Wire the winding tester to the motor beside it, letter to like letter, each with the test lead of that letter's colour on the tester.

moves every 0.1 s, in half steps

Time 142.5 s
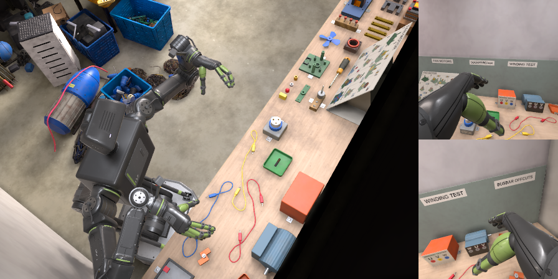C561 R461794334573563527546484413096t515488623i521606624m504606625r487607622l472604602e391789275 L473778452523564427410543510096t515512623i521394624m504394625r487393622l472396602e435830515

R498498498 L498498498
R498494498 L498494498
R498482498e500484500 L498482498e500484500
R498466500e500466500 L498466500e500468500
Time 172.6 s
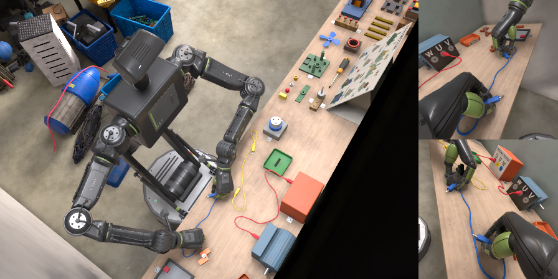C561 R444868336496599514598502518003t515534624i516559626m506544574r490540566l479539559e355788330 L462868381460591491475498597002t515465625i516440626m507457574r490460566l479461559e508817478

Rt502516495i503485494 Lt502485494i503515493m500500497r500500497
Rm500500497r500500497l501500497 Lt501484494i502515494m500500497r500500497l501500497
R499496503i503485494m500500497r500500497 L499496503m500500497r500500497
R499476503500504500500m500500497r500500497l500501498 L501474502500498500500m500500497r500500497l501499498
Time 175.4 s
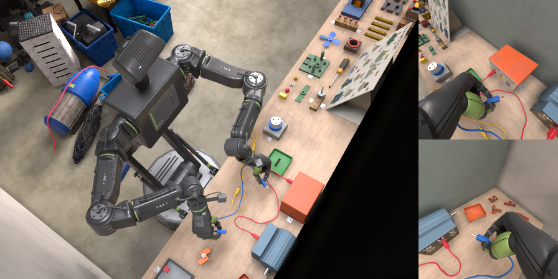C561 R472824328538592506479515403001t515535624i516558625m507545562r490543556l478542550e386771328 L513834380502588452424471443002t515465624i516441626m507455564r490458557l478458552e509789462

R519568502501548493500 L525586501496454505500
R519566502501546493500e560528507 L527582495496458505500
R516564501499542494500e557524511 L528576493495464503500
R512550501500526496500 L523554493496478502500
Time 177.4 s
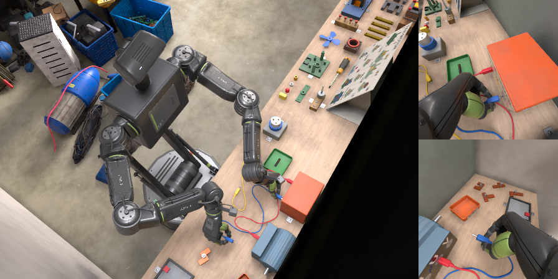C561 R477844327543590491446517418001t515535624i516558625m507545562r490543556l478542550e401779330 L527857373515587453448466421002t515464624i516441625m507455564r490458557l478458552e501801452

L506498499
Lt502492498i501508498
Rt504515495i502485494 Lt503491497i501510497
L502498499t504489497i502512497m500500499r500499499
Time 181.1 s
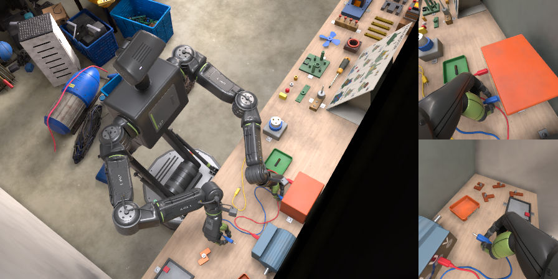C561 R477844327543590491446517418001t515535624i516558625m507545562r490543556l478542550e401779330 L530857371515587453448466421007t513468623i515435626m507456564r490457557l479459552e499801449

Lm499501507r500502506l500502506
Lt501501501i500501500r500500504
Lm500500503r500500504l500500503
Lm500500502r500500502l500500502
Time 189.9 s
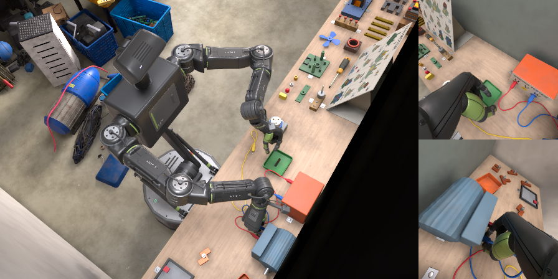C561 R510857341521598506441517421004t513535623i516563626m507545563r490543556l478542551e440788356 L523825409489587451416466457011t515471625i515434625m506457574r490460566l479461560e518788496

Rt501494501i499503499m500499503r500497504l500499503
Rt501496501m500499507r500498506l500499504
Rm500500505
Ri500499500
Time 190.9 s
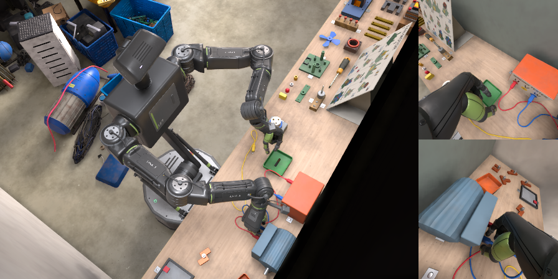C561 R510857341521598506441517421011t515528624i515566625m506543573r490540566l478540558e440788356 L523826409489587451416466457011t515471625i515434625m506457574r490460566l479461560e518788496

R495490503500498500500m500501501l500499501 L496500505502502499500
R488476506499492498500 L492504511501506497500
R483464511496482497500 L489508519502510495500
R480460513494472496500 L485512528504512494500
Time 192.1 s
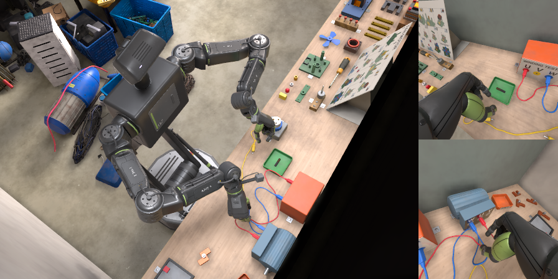C561 R498840352526596511500512401011t515528624i515565625m506544574r490540566l479539560e418775338 L516834426489591460404479480011t515471625i515434625m506457574r490460566l479461560e516791515

R467494533497464490500 L484514535504516494500
R467496533498464492500 L484514535503514492500
R466498531498462492500 L484516535503514492500
R466502531500462491500e455502483 L484518535503516492500
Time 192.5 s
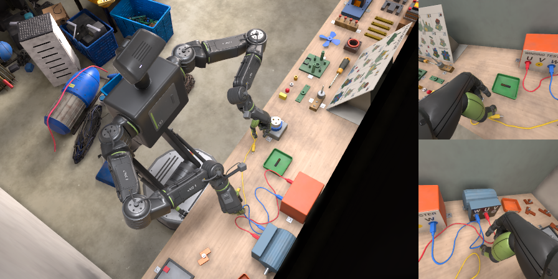C561 R491840359528594517529509405011t515528624i515565625m506544574r490540566l479539560e408776333 L513838434489592463402485490011t515471625i515434625m506457574r490460566l479461560e513792523

R468508530500462491500 L483518533501516493500
R469510532500462491500 L485518532501514493500
R470516529502462490500 L487522531503514492500
R472522528502462490500 L486524530502516490500
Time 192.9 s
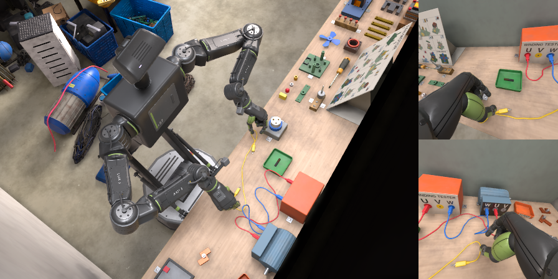C561 R485842366529592526555506417011t515528624i515565625m506544574r490540566l479539560e398778329 L510843441491593465400491502011t515471625i515434625m506457574r490460566l479461560e509794533

R474528524503464492500 L486528525500516491500
R479530524503464492500 L488532520501516493500
R485534523504462491500e470516495 L490534512501514493500
R491536522504462491500 L492532502499512494500e495508507
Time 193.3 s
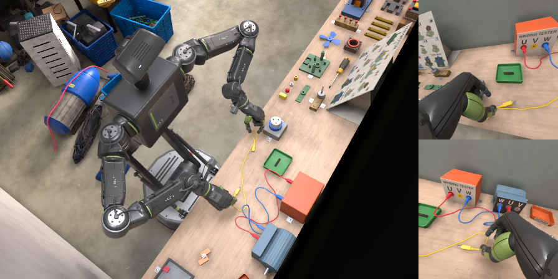C561 R480849372526590535576504435011t515528624i515565625m506544574r490540566l479539560e390783327 L508850445492594466401497513011t515471625i515434625m506457574r490460566l479461560e505796539

R497534517503470492500 L495526498500508496500e500504500
R501528515503484496500 L498516496
R501518511502494499500 L496510497
R501508506 L497504499
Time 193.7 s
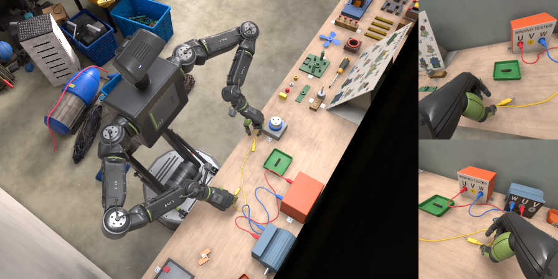C561 R480855375523589541585502448011t515528624i515565625m506544574r490540566l479539560e389786327 L507854445493594467401498517011t515471625i515434625m506457574r490460566l479461560e505797539

R499500503
hold
hold
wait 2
R500498500
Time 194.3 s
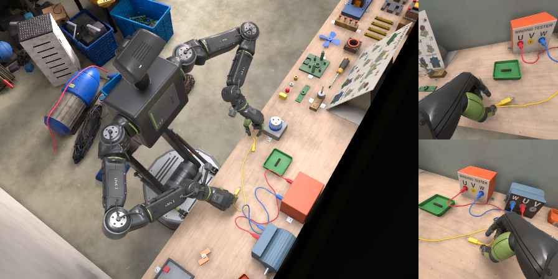C561 R481856375523588541585502447011t515528624i515565625m506544574r490540566l479539560e390786327 L507854445493594467401498517011t515471625i515434625m506457574r490460566l479461560e505797538

hold
hold
hold
R506518512 L496518488500502500500
R516536523499498498500 L496538475500506500500
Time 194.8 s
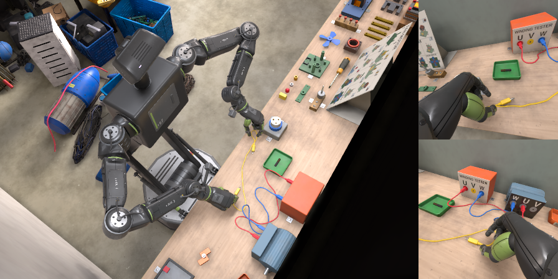C561 R481856375523588541585502447011t515528624i515565625m506544574r490540566l479539560e391787328 L507855444493594467401499517011t515471625i515434625m506457574r490460566l479461560e506798537

R517542525 L496546471
R514538520 L496542475500504500500
R508532516 L495534482
R504524512 L495526489
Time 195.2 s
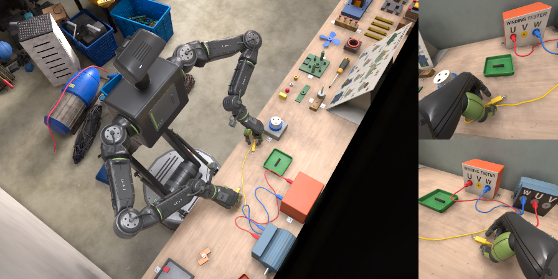C561 R485865380523588541586502448011t515528624i515565625m506544574r490540566l479539560e397795329 L507865439491594467402498521011t515471625i515434625m506457574r490460566l479461560e508804531

R502518508 L496518493
R503512505 L497514495
R500506504 L498506496
hold
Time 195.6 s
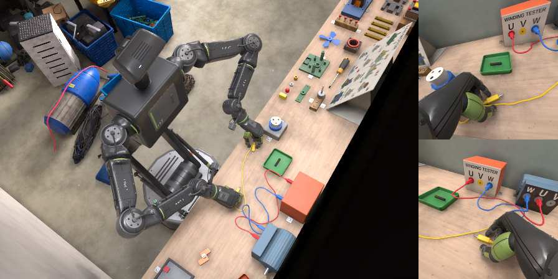C561 R486868382523588540586501448011t515529624i515565625m506544574r490540566l479539560e398797330 L506868437491594467402498521011t515471624i515434625m506457574r490460566l479461560e508806530

Rt500504499i500496499m500500499r500500499l500500499
Rt501509498i501491498m500500497r500500497l500500497
R498502501t501513497i502487497 Lt500495500i500505500
R500500500t501512497i502489497m500500497r500500497l501500497 L500502500
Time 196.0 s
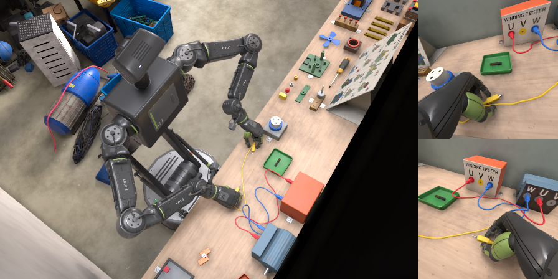C561 R486869382523588541586501448003t516534623i516560624m506544572r490540564l479539558e398797330 L506868437491594467402498521011t515471624i515435625m506457574r490460566l479461560e508806530

Rt500511497i501490497m500500497r500500497 L500500500t500494500i500506500
R500498500m500500497r500500497l501501498 Lt500494500i501506500
Rt500511497i501490497m500500497r500500497l500500498 Lt500494500i501506500
Rt500510497i501491497m500500497r500500497l500500498 Lt500493499i500500499
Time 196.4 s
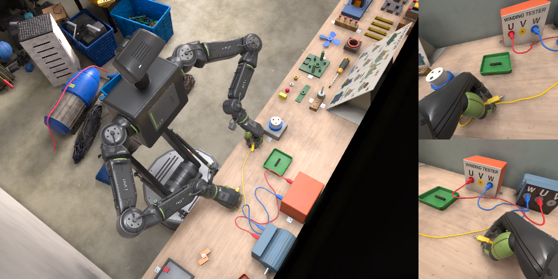C561 R486869382523588541586501448001t516535623i516558624m507544568r490540560l479540554e398797330 L506868437491594467402498521003t515467625i516441626m506457574r490460566l479461560e508806530

Rt500508498i501493498m500500497l500500498 Li501505498
Rt500506498i501494498m500500497r500501498l500501498 Lt501488496i502512497m500500498r500500499l500500499
Rt500503499i501497499 Lt501483494i503517495m500500497r500500497l500500497
Rm500501499l500501499 Lt501481493i503519493m500500497
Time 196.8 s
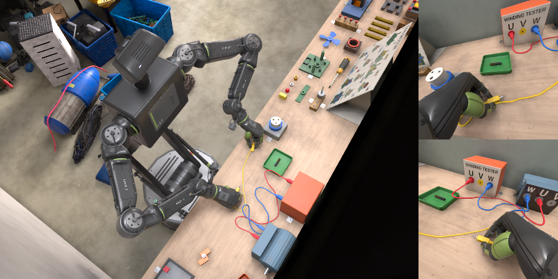C561 R486869382523588541586501448002t516535623i516559624m507544564r490541558l479541552e398797330 L506868437491594467402498521001t515465625i517442626m506457572r490460564l479461558e508806530

Ri500497499r499502499 Lm500500497r500500497l501500497
Rt499504499i500496499 Lm500500497r500500497
Lm500500497l501499498
Lm500500497r500500497l500500498
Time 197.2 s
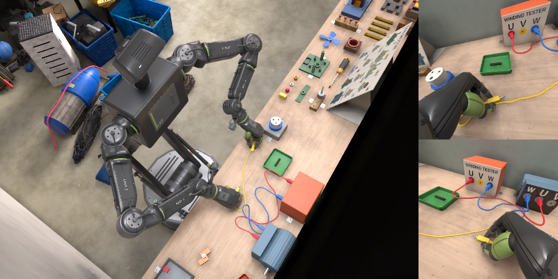C561 R486869382523588541586501448002t516535623i516559625m507545564r490542557l478541552e398797330 L506868437491594467402498521000t515465625i517443626m507456568r491460560l479460555e508806530

hold
Lm500500497r499499497l500500498
hold
Rt500506499i501494499
Rt500507498i501493498 Lm500499498r500499499l500499499
Rt500509497i501491497m500500499
R498488501t501511497i502489496r500501499e504486498 L498488501
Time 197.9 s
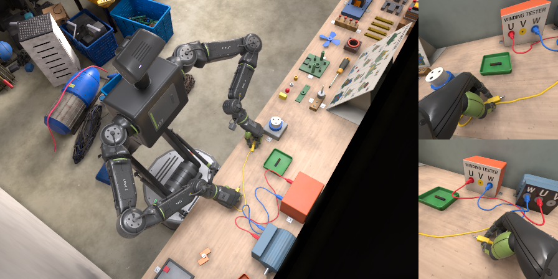C561 R486869382523588541585501448002t516535623i516558625m507545563r490542557l478541552e398797330 L506868437491594467402498521001t515465625i517443626m507455563r490458557l478459552e508806530

R498466501t501509497i502491497 L498470501r500499499l500499499e504484500
R496436500503508501500t501505499i501496499l500501499 L503442496500494500500t501484495i502515494e510474493
R487414500505524504500t500504499 L506418490499482503500t501489497i501511497r500499499e516472478
R480404501505534506500m500500501r500500501l500500501 L511406481499476503500i501510497e523468461
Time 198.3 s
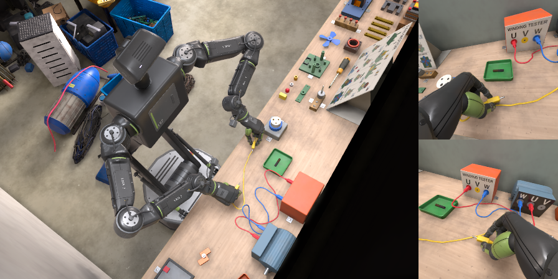C561 R486859382525588540583503444002t516535624i516559625m507545563r490543556l478542551e398790329 L507860436492594467401498517001t514465625i516443626m507455563r490458556l478458551e510801528

R480402497504538507500i500495498 L519404475499474503500t501489497
R483402493505538506500t501506498i501493497l501500500 L527408468500474504500t501488496i502513495
R485404492505536506500t501508498i501492497r500500499e506446504 L529410465500474504500t502490497i502511496
R486404487505536506500t501510497i501491497m500500499l500500499e505442504 L530410462501474502500t501490497i501510497r500500501
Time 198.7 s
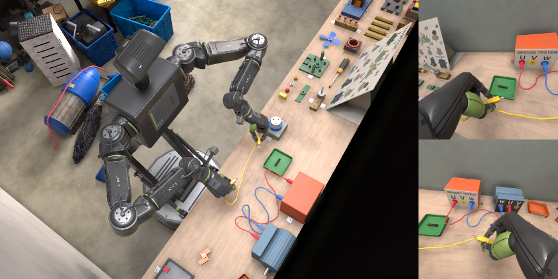C561 R482836380532588535561509422002t516535624i516558624m507545564r490543557l478542551e398779329 L513838429497594465400495495002t514465625i516443626m507455563r490457556l478458551e515794517

R489402483506538504500t501511496i501490496e503446505 L528412463501474502500m500500501l501500501
R489404474506538504500t501512496i502488496e499450507 L527414461499474503500
R492408466506536504500e496450509 L526414459497476504500i502510497e508444437
R494418454508538503500t501512496i502487496e488458506 L525418453499476503500e503420436
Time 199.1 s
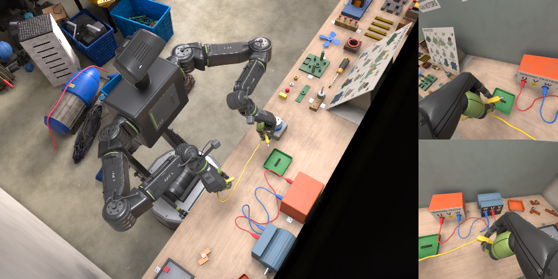C561 R480817374539588529537514408001t516536623i516558625m507545563r490543556l478542551e397768330 L520820420501594465403492476002t514465625i516442626m507455564r490457557l479458552e518785503

R495432437508538503500t501510497i502489496 L524422445499474503500e495404433
R495458424508536503500t501509498i502491497 L522438433499472503500e486408424
R497488414507536501500t500504499i500496499 L522462419499470503500i501511496e479434407
R501522414507538501500i500496499m500500501 L519500418496470502500t502488496i502513495e480478404
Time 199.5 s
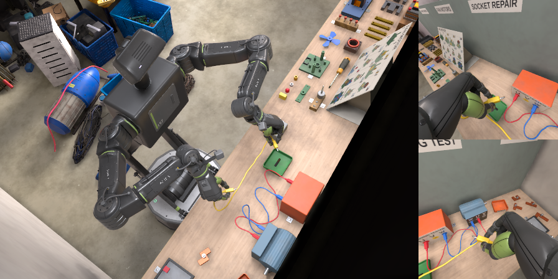C561 R480807358545587523510521403002t516535624i516559625m507545563r490543556l478542551e392765330 L526807406506594465410490457002t514465625i516442626m507455564r490457557l479458552e515766486

R504550424507538501500r500500501l501500501 L511542429496470502500t502486496i502514495m500500499l500500499e483516410
R505570439507538501500t501506498i501494498 L501574450496470502500t502484495i502515495r499500499e487538426
R506580454506538499500 L489586470496470502500t502483494i502516494
R505586466505538497500 L482592487496470502500t502485495i503515494r500499499
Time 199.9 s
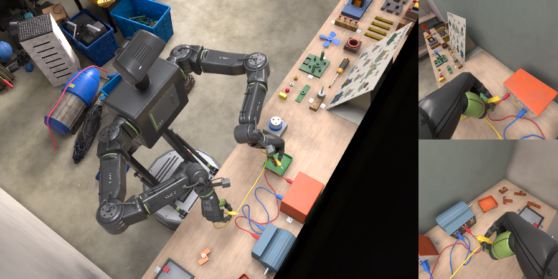C561 R481819344549586516486526404002t516535624i516559625m507545563r490543557l478542552e393771329 L527818394511593466421488440001t514465625i516442626m507455563r490457556l478458551e512772469

R508590471505536497500 L478594496496470502500t502490497i502510496
R510592472506536499500 L478596496496472502500t501490497i501509497
R516590469505538497500i501493498e537540506 L483594493496472502500i501510497m500500501r500500501l500500501e484558465
R522588468505536497500t500505499i501494498e541538510 L494590488497474504500e480552465
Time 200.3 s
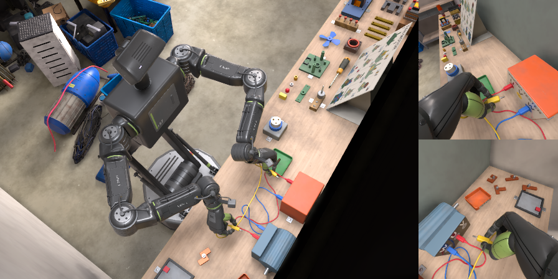C561 R483839337553585506461531413002t516535624i516559625m507545563r490543557l478542552e399781329 L523839392517593467436485425001t514465625i516442626m507455563r490457556l478458551e509785462

R529580465505530497500t500506499i501493498 L507582483496478502500r500501501
R529564469504520498500t500508498i501492497r500500499 L514564484498484501500
R523540479t501510497i502490497l500500499 L514540488t502489497i502512496
R513516491t501511496i502489496 L509516495t502488496i502514495m500500499
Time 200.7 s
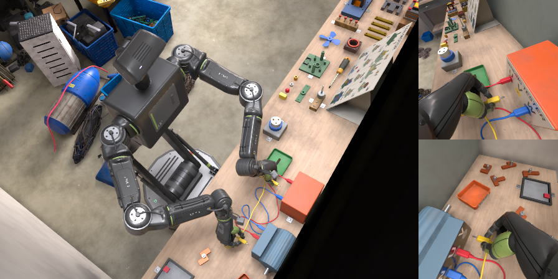C561 R490856328555584498446534423001t516535624i516559625m507545563r490543557l478542552e407788332 L525856387521593469448483416001t514465625i516442626m507455564r490458557l478458552e505794455

Rt501510497i501490497m500500499 L503504501t502491498i502511497
Rt501505499i501494499 Li502510497
Rm499500500 Lm500500501
Ri501494498r500500501l501500501 Lt501490497
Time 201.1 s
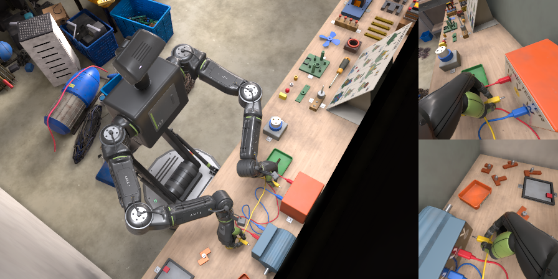C561 R490857328555583498446534423002t516535624i516559625m507545563r490543556l478542551e407789332 L525857387521593468448483416002t515465625i516442626m507455563r490458557l478458552e505794455

Rm500500501
hold
R500498504
hold
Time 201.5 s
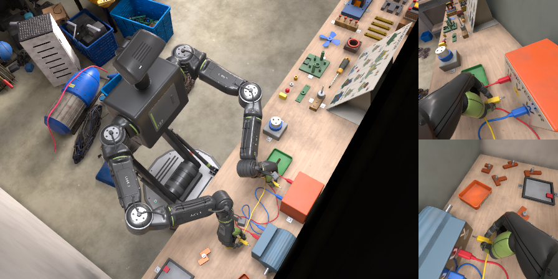C561 R491857328555583498446534423002t516535624i516559625m507545563r490543557l479542552e407789332 L525857387521593468448483416002t514465625i516442626m507455564r490458557l478458552e505794455

hold
R499496503
hold
L501498502
R504494500 L505498497499496498500
R510494497499500498500 L512498492495494496500
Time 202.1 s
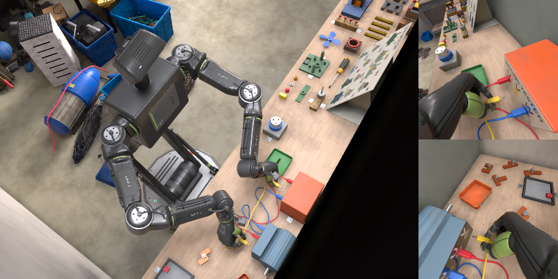C561 R491857328555584498446534423002t516535624i516559625m507545563r490543557l479542552e408789332 L526857387521592469449483416002t514465625i516442626m507455564r490458557l478458552e504794454

R511494495 L515498490495494496500
R509496495 L516498492497494495500
R508496498 L516498492
R508498498 L516498492
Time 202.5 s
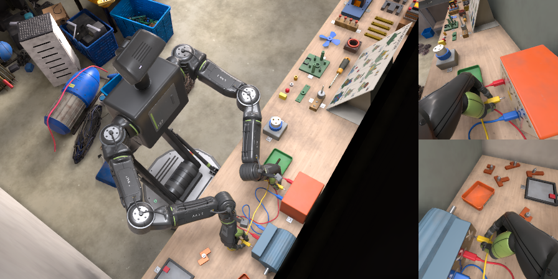C561 R493856326556583498446534423002t516535624i516559625m507545563r490543557l479542552e409789333 L530857384526591468451483414002t514465625i516442626m507455564r490458557l478458552e502795452

R506498499 L512498494
R504496500 L507498496
R506496499 L504496498
R505496497e513494504 L504496500
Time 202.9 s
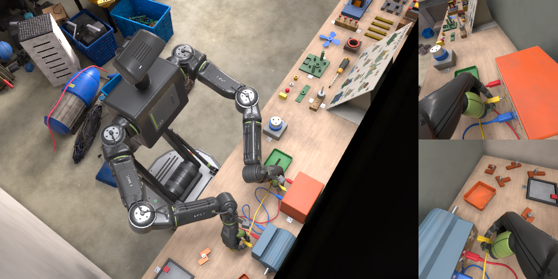C561 R494856326555583498446534423002t516535624i516559625m507545563r490543557l479542552e410789333 L532857382526591468452483414002t514465625i516442626m507455564r490458557l478458552e501795450

L506498499
R503496501t502508498i501493498 L506498499
Rt502509497i501491497r500500499 L504496498
R503498501t502511496i502489496l500500499 Lt502490497i501511496
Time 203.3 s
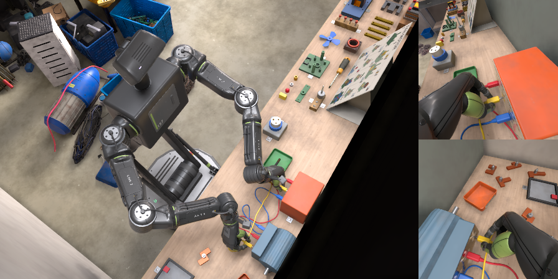C561 R495856325555583498446534423001t515535624i516559625m507545563r490543557l479542552e410788333 L533857382526591468451483414001t514465625i516442626m507455564r490458557l478458552e501795449

Rt502512496i502488496m500500499 L503498501t503488497i502513496m500500499
Rt502513496i502486495 Lt503487496i502514495r499499499
Lt503485495i503516494l501500499
Rt503517494i503482493 Lt504481493i504521492
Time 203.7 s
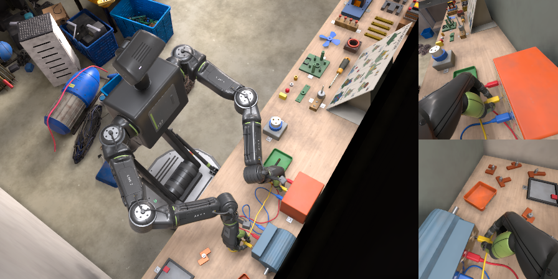C561 R495856325555583498446534423001t515536624i516559625m507545563r490542556l478542551e411788333 L533857382526591468451483414001t514464625i516442626m507455563r490457556l478458552e501795449

R507498501t504527488i505473487m500500501 L504498500t505470487i506530485l501500500
R512498501t505531485i506469484 L509498495t505465483i505536480
R517496498t505532484i506469483 L511498490t505466483i504537479e487512488
R519496497t505531485i506468483 L510500488t507466483
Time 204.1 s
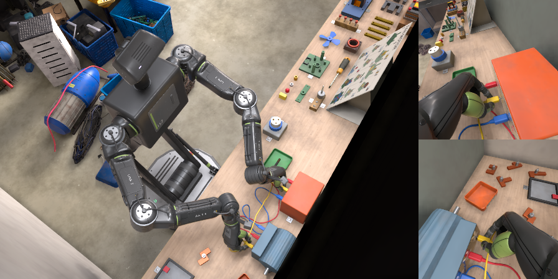C561 R496857325555583498446534423000t515537623i516559625m507545563r490542556l478542551e412788334 L534857381526591468452483414000t513463624i516442626m507455563r489457556l478458551e499796448

R519496497m500500499r499501499 L510498488i507536480
R519496497 L512498489
R521498498 L514500488
R523502497 L513504486
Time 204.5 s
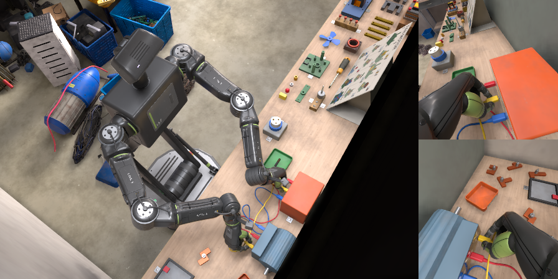C561 R497856325555584498445534423000t515538623i516559625m507545563r490543556l478542551e414789335 L534857380525591468452484414000t513462624i516441626m507455563r489457556l478458551e497797446

R524500499 L515502486t507466483l500500499
R521496501 L512500487
R521496501t505530485
hold
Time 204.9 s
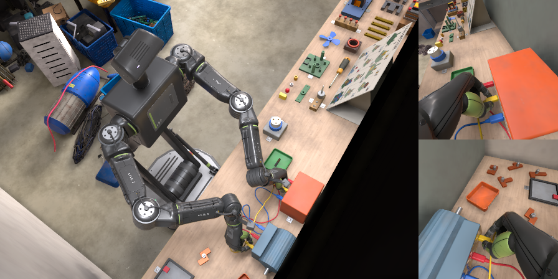C561 R498856324555584498445534424000t514538623i516560625m507545563r490543556l478542551e414789335 L535857379526591469452484414000t512460623i515440627m507455563r489457556l478458551e496797445

hold
R513498500 L506500495
R507498501 L503500501
R500498500 L500500504
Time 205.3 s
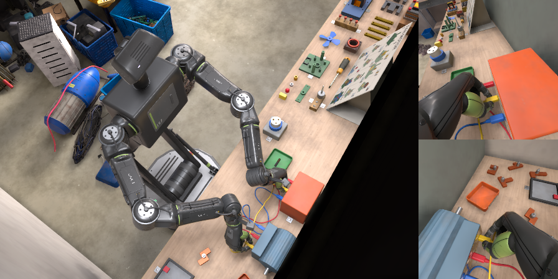C561 R498856324555584498445534423000t514538623i516560625m507545562r490543556l478542551e414789335 L535857379526591468452484414000t512461624i515440626m507455563r489457556l478458551e497797446

R496496502 L499500507
R496496502 L499498507
hold
hold
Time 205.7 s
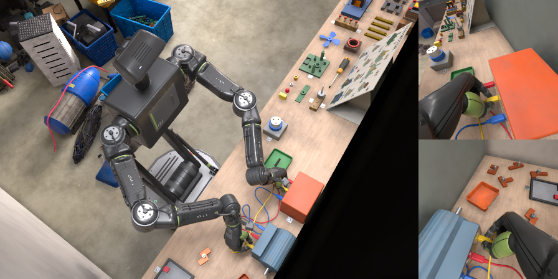C561 R497856324555583498446534423000t515538623i516559625m507545562r490543556l478542551e412789334 L535857380526591467451483414000t513461624i516441626m507455563r489457556l478458551e499797448

R497496504
R496496505
Rt503528486i506471485 Lt505470485i507534482m500499499
Rt501523490i504475489 Lt505467483i507537480
Rt502526488i505472487
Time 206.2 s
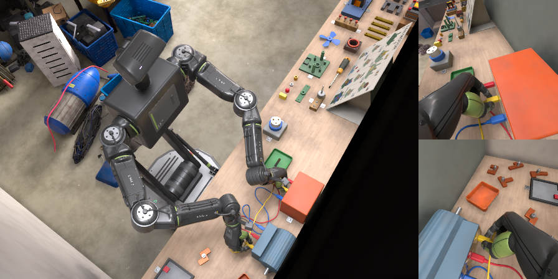C561 R497856324556583498446534423000t515538623i517559625m507545562r490543556l478542551e412789334 L535857380526591467451483414000t513462624i516441626m507454562r489457556l478458551e499797448

Rt503529485i506469484 L498498505t505470485i507534483r500500499
Rt503531484i506468483 Lt504473487i505531485
Rt502524489i504475488 Lt503478491i504525490
R497496504t501508497i502491497 L499498503t501492498i501509498r500500501
